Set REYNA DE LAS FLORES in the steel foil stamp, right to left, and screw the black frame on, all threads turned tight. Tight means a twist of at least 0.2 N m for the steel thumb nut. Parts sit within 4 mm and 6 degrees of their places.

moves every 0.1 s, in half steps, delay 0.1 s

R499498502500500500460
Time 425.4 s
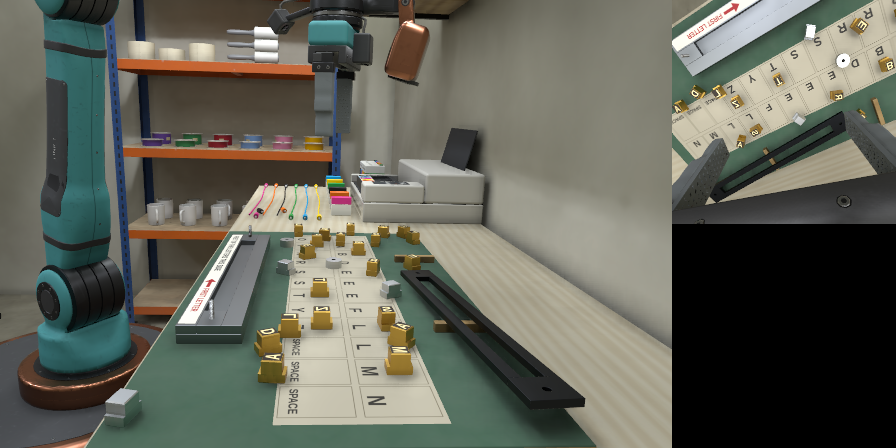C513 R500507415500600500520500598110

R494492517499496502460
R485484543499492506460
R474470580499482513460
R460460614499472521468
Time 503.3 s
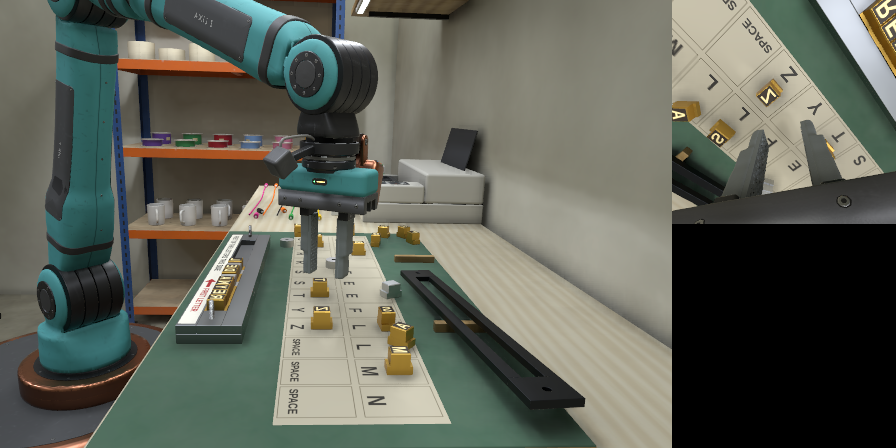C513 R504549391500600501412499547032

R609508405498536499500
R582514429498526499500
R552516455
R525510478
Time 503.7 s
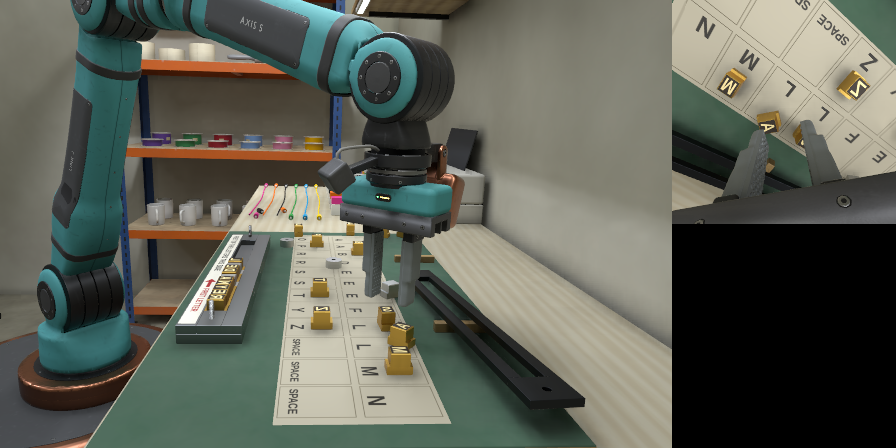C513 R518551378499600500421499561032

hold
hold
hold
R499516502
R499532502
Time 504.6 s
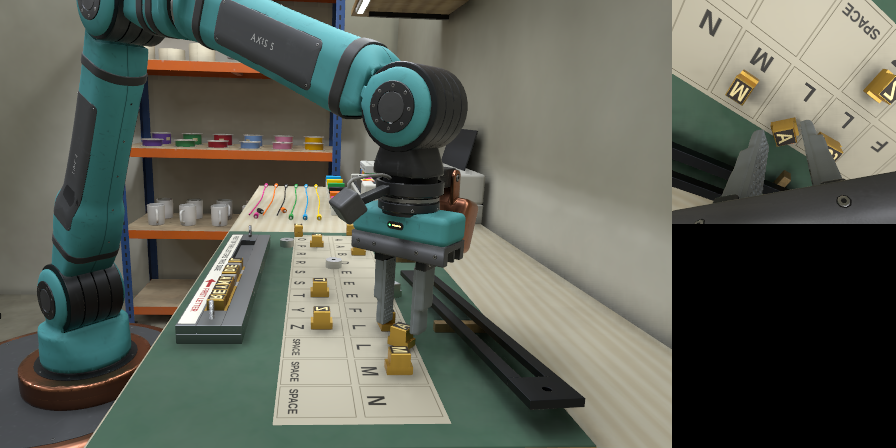C513 R520558376500600500422500562032

hold
hold
hold
R499496502500500500468
hold
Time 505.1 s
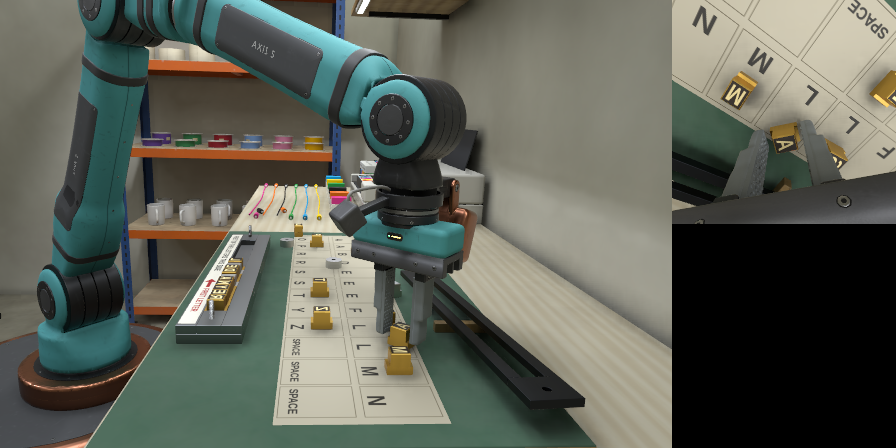C513 R520560376500600500422500562032

hold
hold
R498480503500502500500
R498452503500504500500
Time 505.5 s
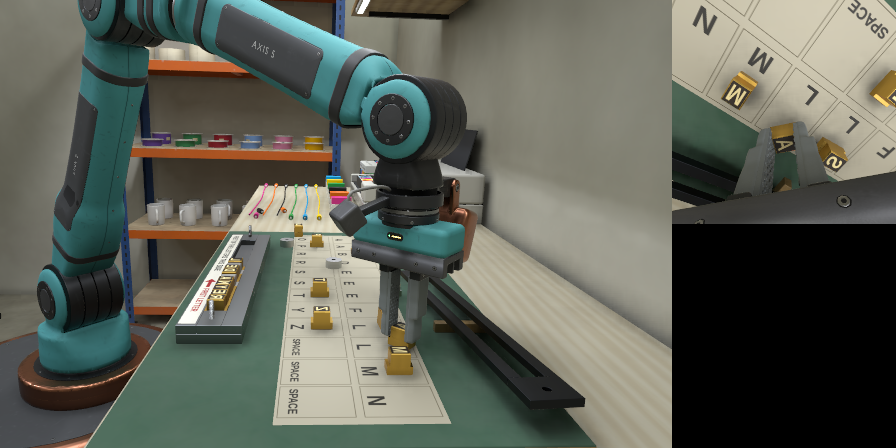C513 R520560376500600500422500562019

R482428517500522500500
R456416544500552500500
R427428572500584500500
R405452596498608499500
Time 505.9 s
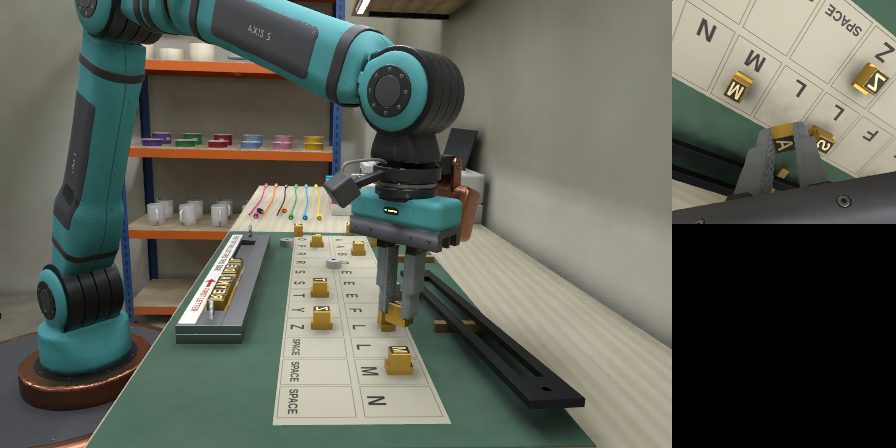C513 R518552378500600500428500569019

R394476606500622500500
R394492606500628500500
R396496603500632500500
R400498600500632500500
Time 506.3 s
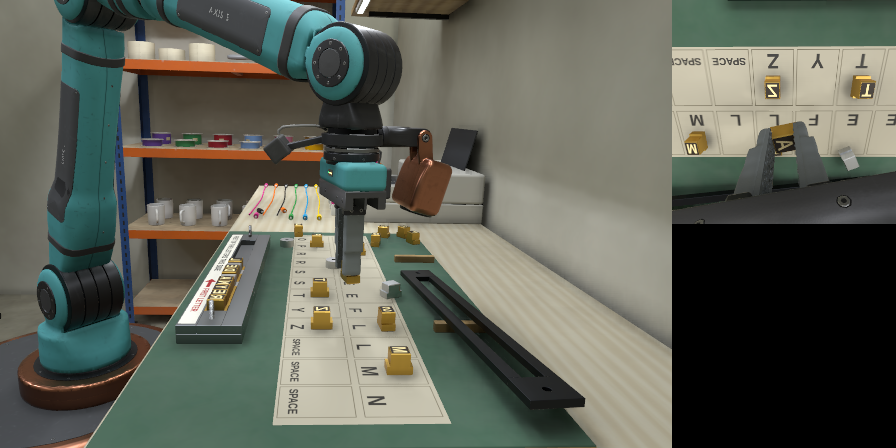C513 R504547393500600500481500598019

R400496600500632500500
R400498600500632500500
R397498601500632500500
R394498606500632500500
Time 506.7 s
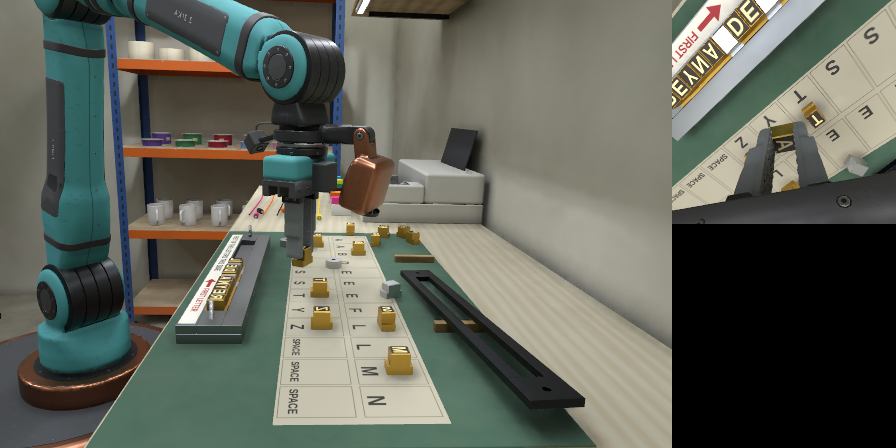C513 R488547409500600500550500586019

R391502607500626500500
R391510607500616500500
R408524587500594500500
R440538555502566501500
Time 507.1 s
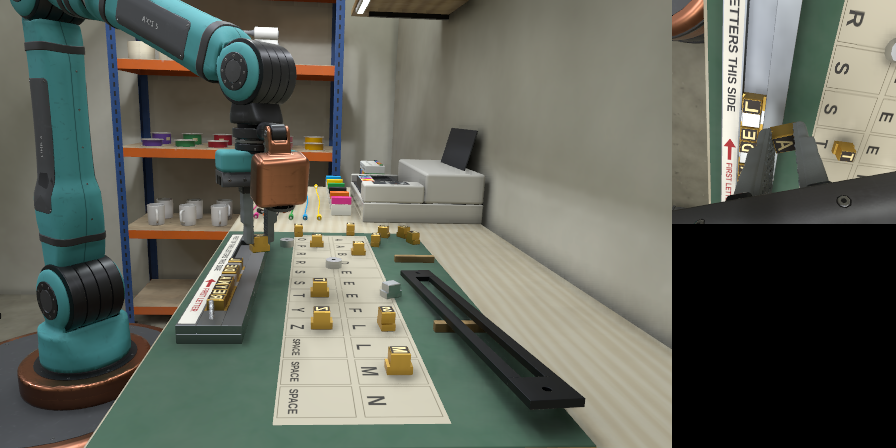C513 R472547425500600500594500535019

R470540526502538501500
hold
R496512502
hold
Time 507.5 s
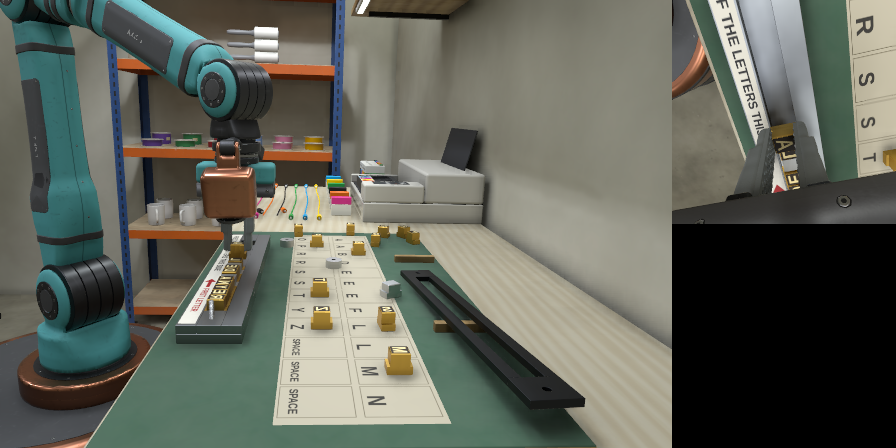C513 R465553432500600500600500506019

hold
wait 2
R499504497
R500510496
R499516494
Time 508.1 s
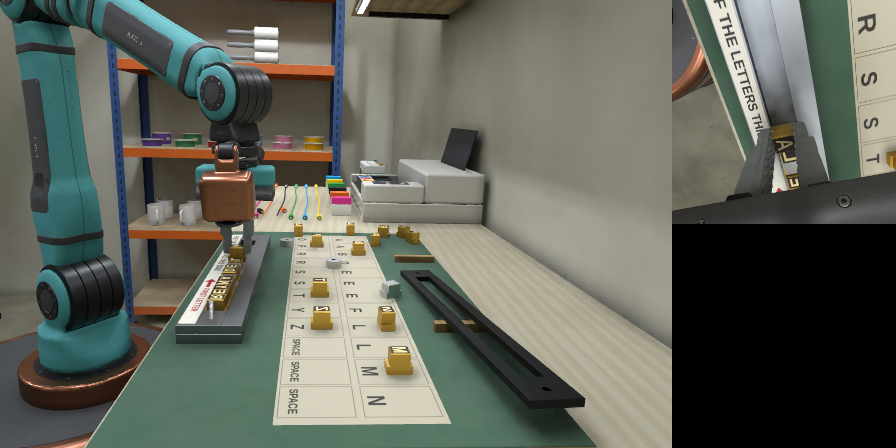C513 R465554432500600500600500505019

R499520494
R499514494
R499508494
hold
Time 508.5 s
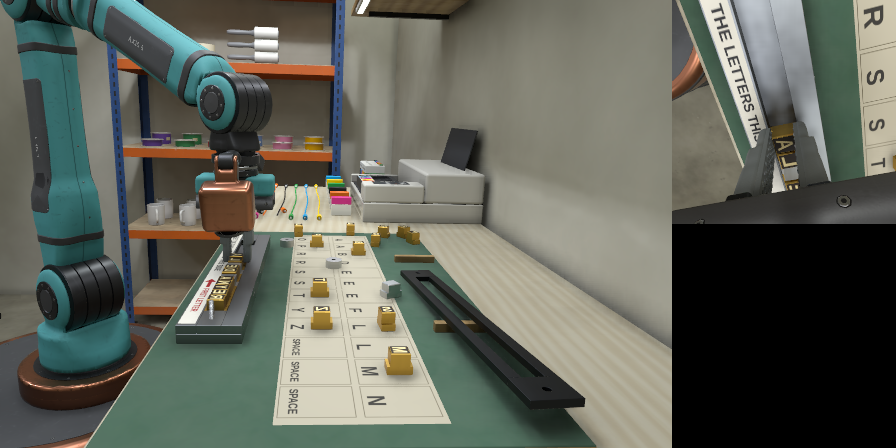C513 R465557431500600500600500505019

hold
hold
R498500499498500499513
hold
hold
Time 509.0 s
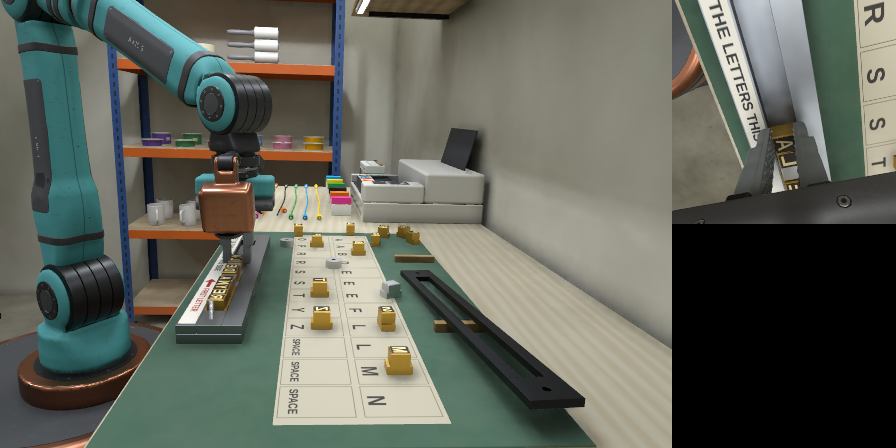C513 R465557431500600500600500505032

R499498502500500500500
R500492500
R504472498500494500500
R515450488500484500500
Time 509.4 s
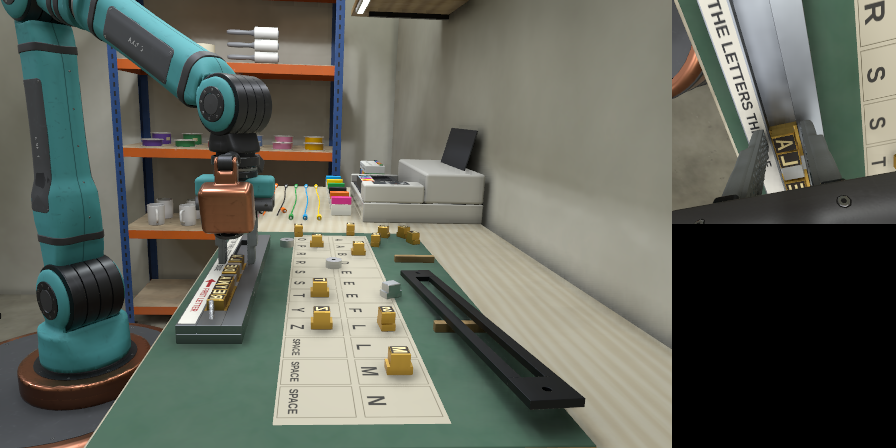C513 R465557430500600500600500505032

R547446463500458500500
R582458436500430500500
R610478413500404500500
R623492405500388500500
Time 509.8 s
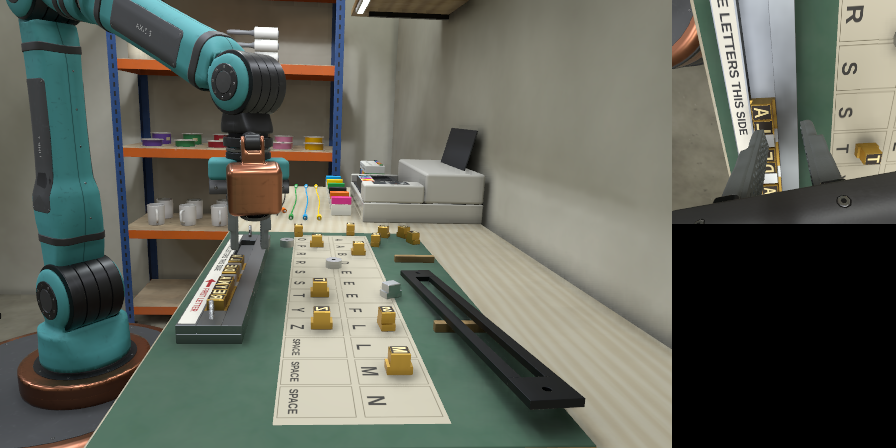C513 R472550424500600500596500529032

R624496403500378500500
R623496405500374500500
R624498403500372500500
R624498403499374497500
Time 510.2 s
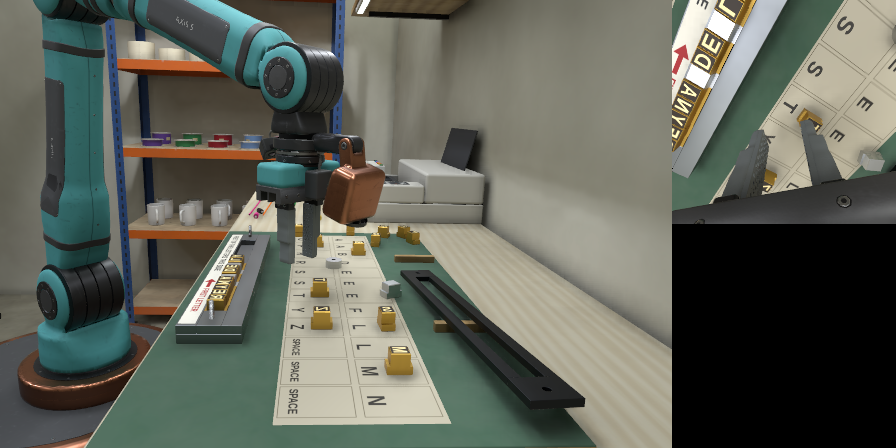C513 R494549407499600500551500586032

R620502405499386497500
R612504412499402497500
R590512431500430500500
R564518450500456500500
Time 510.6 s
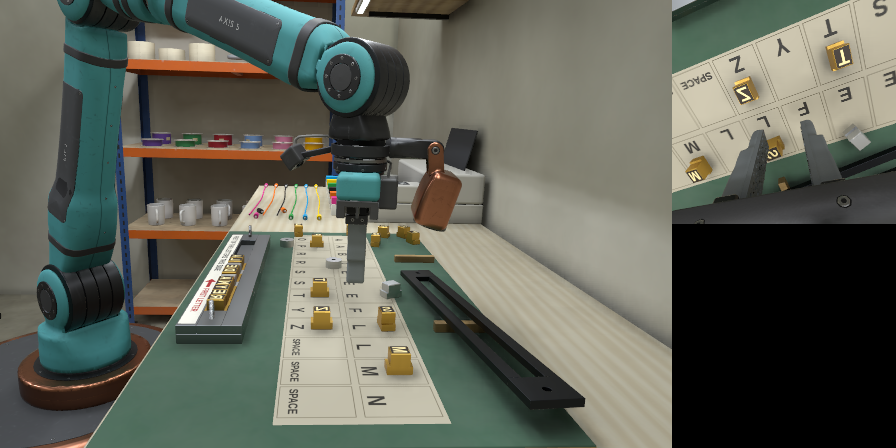C513 R512550392500600500497500600032

R536514473500478500500
hold
R504500498
hold
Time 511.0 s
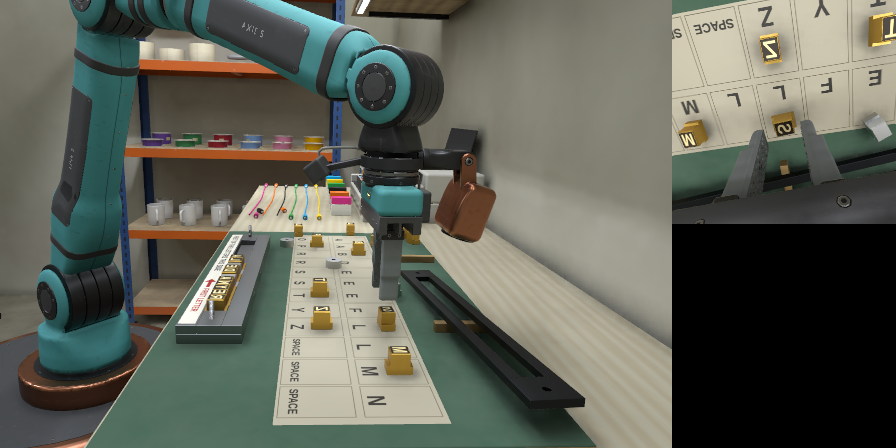C513 R517552388500600500488500599032

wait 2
R499514502
R499532502
R499544502
R499542502
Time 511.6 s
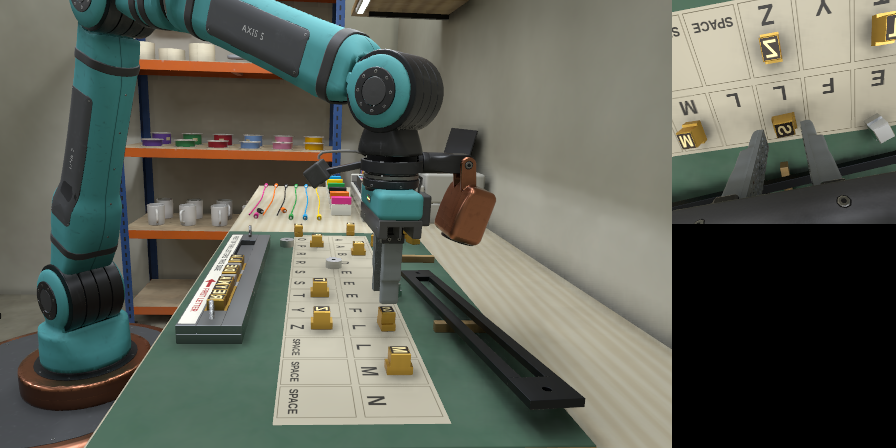C513 R517555388500600500488500599032

R498528503
hold
hold
R499498502
